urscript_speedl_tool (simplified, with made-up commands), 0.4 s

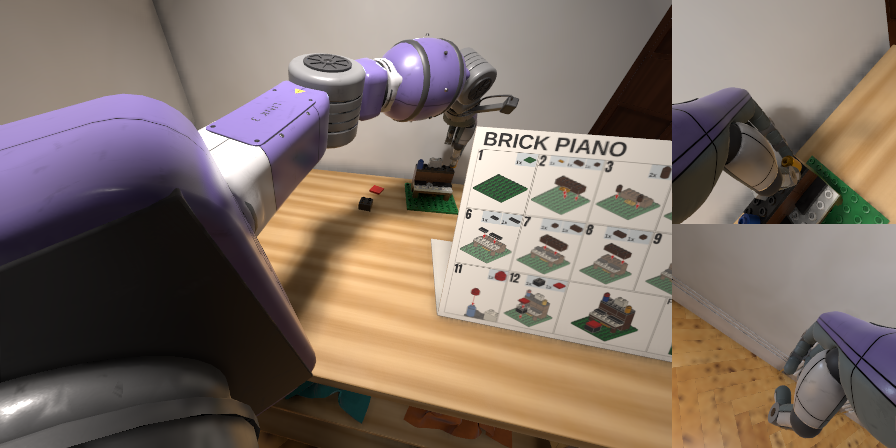R 527 65 -347, 1 100 0, 98 -1 -18, 7, tips 17 31 107, 18 63 108, 6 44 74, -10 40 66. L 299 282 590, 0 100 0, -52 0 -85, 4, tips 16 -33 124, 17 -58 125, 6 -45 63, -10 -43 55. Base. Head 60 40. Camera 391, 0 64 76, 100 0 0

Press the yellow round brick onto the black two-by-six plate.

right: speedl(in_tool([0.000, 0.000, 0.000, 0.00, 0.00, 0.00]), a=5)
right: rq_move(238)
right: set_thumb([0.000, 0.000, 0.000])
right: set_index([0.000, 0.000, 0.000])
right: set_middle([0.000, 0.000, 0.000])
right: set_ring([0.000, 0.000, 0.000])
left: speedl(in_tool([0.000, 0.000, 0.006, 0.00, 0.00, 0.00]), a=5)
left: rq_move(255)
left: set_thumb([0.000, 0.000, 0.000])
left: set_index([0.000, 0.000, 0.000])
left: set_middle([0.000, 0.000, 0.000])
left: set_ring([0.000, 0.000, 0.000])
set_base([0.000, 0.000, 0.000])
set_head([0.00, 0.00])
